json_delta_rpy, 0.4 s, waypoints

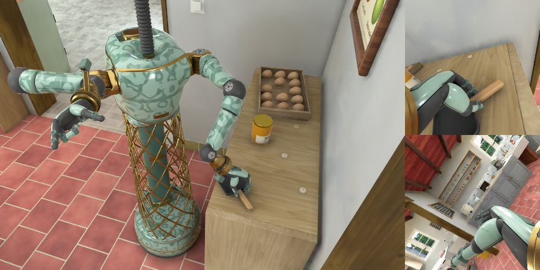R 480 -267 454, 96 21 17, 24 -95 -18, 61, tips 13 -11 103, 13 89 104, 5 37 63. L 480 151 16, 35 -3 -93, -6 -100 0, 11, tips 13 -24 104, 17 -48 105, 4 -48 105. Camera 973 -231 841, -67 31 -68, 42 91 0

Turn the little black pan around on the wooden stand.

{"right": {"position": {"x": -0.3, "y": -0.1, "z": 0.1}, "rotation": {"roll": -0.1, "pitch": -0.1, "yaw": 0.0}, "thumb": {"thumb_x": -0.1, "thumb_y": 0.3, "thumb_z": 0.1}, "index": {"index_x": 0.7, "index_y": 0.2, "index_z": 0.4}, "middle": {"middle_x": 0.0, "middle_y": 0.0, "middle_z": -0.1}}, "left": {"position": {"x": -0.1, "y": -2.3, "z": 0.8}, "rotation": {"roll": 0.1, "pitch": 0.1, "yaw": -16.4}, "grip": 0.00, "thumb": {"thumb_x": 2.3, "thumb_y": -27.2, "thumb_z": -11.1}, "index": {"index_x": -0.2, "index_y": 19.0, "index_z": -7.9}, "middle": {"middle_x": -0.4, "middle_y": 8.6, "middle_z": -3.8}}}
